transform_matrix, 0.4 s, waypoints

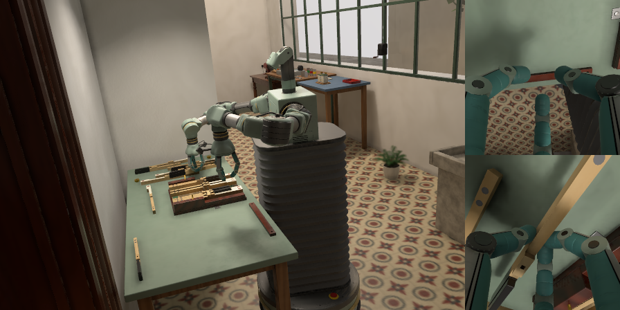R 515 -239 57, 0 0 -100, -28 96 0, 6, tips 0 -15 145, 5 7 143, -6 7 143. L 370 332 220, 0 0 -100, 52 -85 0, 31, tips 0 24 147, 20 -12 147, -21 -12 147. Base. Camera 395 1760 771, -4 -95 -31, -99 8 -12
right matrix: -0.960 -0.278 -0.003 0.515 -0.278 0.960 -0.002 -0.239 0.004 -0.001 -1.000 0.057; gripper: 0.006; thumb: 0.000 -0.015 0.145; index: 0.005 0.007 0.143; middle: -0.006 0.007 0.143
left matrix: 0.854 0.519 0.000 0.370 0.519 -0.854 0.000 0.332 0.000 0.000 -1.000 0.220; gripper: 0.031; thumb: 0.000 0.024 0.147; index: 0.020 -0.012 0.147; middle: -0.021 -0.012 0.147
base: 0.000 0.000 0.000

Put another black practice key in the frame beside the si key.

right matrix: -0.916 -0.400 -0.005 0.516 -0.400 0.916 -0.003 -0.239 0.006 -0.001 -1.000 0.083; gripper: 0.013; thumb: 0.000 0.009 0.131; index: -0.016 -0.009 0.124; middle: 0.015 -0.009 0.124
left middle: -0.020 -0.012 0.147
